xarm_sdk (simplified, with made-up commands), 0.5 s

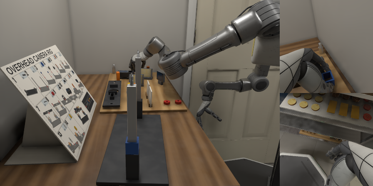R 300 -21 556, -62 1 -78, 73 36 -58, 104, tips 9 -10 133, 25 112 135, 7 113 135, -11 113 131. L 787 32 847, 25 -40 -88, -85 -52 0, 24, tips 15 -30 134, 26 -70 135, 6 -70 135, -11 -45 61. Base. Camera 7 1220 1177, 51 -79 -33, -84 -54 0
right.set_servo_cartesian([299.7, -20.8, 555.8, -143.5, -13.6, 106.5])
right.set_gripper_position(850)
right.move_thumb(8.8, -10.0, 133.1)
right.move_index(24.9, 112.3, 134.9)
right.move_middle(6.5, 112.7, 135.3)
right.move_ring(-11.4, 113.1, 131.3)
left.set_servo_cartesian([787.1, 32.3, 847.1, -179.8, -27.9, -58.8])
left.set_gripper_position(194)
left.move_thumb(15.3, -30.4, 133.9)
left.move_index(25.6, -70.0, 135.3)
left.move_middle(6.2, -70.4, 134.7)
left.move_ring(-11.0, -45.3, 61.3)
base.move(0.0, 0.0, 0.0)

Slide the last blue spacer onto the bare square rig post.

right.set_servo_cartesian([299.6, -20.8, 555.7, -143.5, -13.5, 106.5])
right.move_thumb(8.8, -9.9, 133.1)
right.move_index(24.9, 112.2, 134.9)
right.move_ring(-11.4, 113.0, 131.4)
left.set_servo_cartesian([746.5, 93.6, 909.0, -179.9, -27.9, -58.8])
left.set_gripper_position(74)
left.move_thumb(17.1, -51.4, 127.2)
left.move_index(23.8, -58.6, 131.6)
left.move_middle(6.3, -61.4, 131.1)
left.move_ring(-11.0, -45.8, 60.2)
